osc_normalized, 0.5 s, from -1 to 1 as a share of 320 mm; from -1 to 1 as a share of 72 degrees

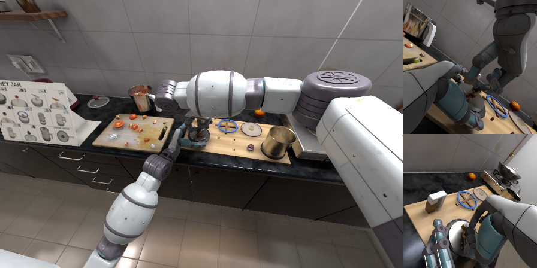R 673 103 74, 0 0 -100, 44 -90 0, 7, tips 22 38 133, 28 75 135, 9 56 78. L 663 110 41, 55 -78 -31, -83 -54 -13, 118, tips 24 -3 155, 38 -152 142, 7 -131 154. Base. Head 10 47. Camera 212 13 546, 67 12 -73, 17 -99 0

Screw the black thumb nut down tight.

[-0.002, 0.000, 0.000, -0.004, 0.000, 0.155, 0.82, -0.012, -0.041, 0.012, 0.002, 0.035, 0.013, 0.000, 0.000, 0.000, 0.000, 0.000, 0.000, 0.000, 0.000, 0.000, -0.74, 0.000, 0.000, 0.000, 0.000, 0.000, 0.000, 0.000, 0.000, 0.000, 0.000, 0.000, 0.000, 0.000, 0.000]
